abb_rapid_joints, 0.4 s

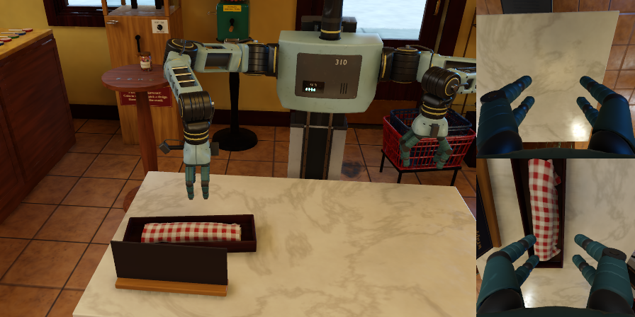R joints 109 51 -114 80 -77 83 16, 545 -325 997, 1 0 -100, -99 -17 -1, 55, tips 18 -36 131, 19 36 131, -19 35 131, -19 -35 131. L joints 97 73 -87 128 98 -96 -34, 372 256 1022, 0 0 -100, -1 100 0, 70, tips 19 43 131, 19 -43 131, -19 -43 131, -19 43 131. Torso joints 703. Base. Camera 1441 -95 1606, -86 -12 -50, -14 99 0
T_ROB_R: MoveAbsJ [109.3,51.1,-113.5,80.4,-77.2,83.5,16.4], vmax, fine, tool0;
T_ROB_R: g_MoveTo 55.5;
T_ROB_R: Set_thumb [18.2,-36.1,131.4];
T_ROB_R: Set_index [18.6,35.5,131.1];
T_ROB_R: Set_middle [-18.6,35.3,131.4];
T_ROB_R: Set_ring [-18.6,-35.2,131.3];
T_ROB_L: MoveAbsJ [97.0,73.1,-86.9,128.3,97.8,-96.3,-33.8], vmax, fine, tool0;
T_ROB_L: g_MoveTo 70.0;
T_ROB_L: Set_thumb [18.5,43.4,131.2];
T_ROB_L: Set_index [18.6,-42.9,131.0];
T_ROB_L: Set_middle [-18.6,-42.6,131.0];
T_ROB_L: Set_ring [-18.6,42.8,131.0];
Set_torso [702.7];
Set_base [0.0,0.0,0.0];

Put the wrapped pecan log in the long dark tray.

T_ROB_R: MoveAbsJ [111.9,54.6,-113.2,88.3,-77.5,85.3,20.8], vmax, fine, tool0;
T_ROB_R: Set_thumb [18.2,-36.1,131.5];
T_ROB_R: Set_index [18.6,35.8,131.1];
T_ROB_R: Set_middle [-18.6,35.0,131.4];
T_ROB_R: Set_ring [-18.6,-35.3,131.2];
T_ROB_L: MoveAbsJ [96.9,73.0,-86.9,128.2,97.7,-96.3,-33.8], vmax, fine, tool0;
T_ROB_L: g_MoveTo 70.6;
T_ROB_L: Set_thumb [18.5,43.4,130.7];
T_ROB_L: Set_index [18.6,-43.2,131.0];
T_ROB_L: Set_middle [-18.6,-42.8,130.9];
T_ROB_L: Set_ring [-18.6,42.7,130.8];
